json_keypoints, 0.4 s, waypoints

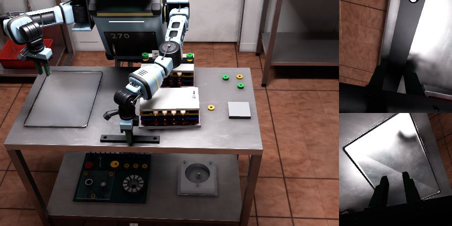R 461 -339 220, 0 0 -100, -27 -96 0, 28. L 662 50 20, 8 0 -100, -100 1 -8, 32. Base. Camera 1780 314 1228, -72 -6 -69, -5 100 -3
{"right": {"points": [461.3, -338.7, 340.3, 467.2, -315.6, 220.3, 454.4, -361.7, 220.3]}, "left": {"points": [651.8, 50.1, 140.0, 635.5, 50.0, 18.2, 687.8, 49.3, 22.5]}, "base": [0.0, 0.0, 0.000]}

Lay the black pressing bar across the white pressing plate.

{"right": {"points": [460.2, -338.6, 341.3, 466.2, -315.4, 221.3, 453.4, -361.6, 221.3]}, "left": {"points": [643.0, 75.5, 226.8, 638.1, 75.1, 106.0, 667.9, 75.0, 108.5]}}
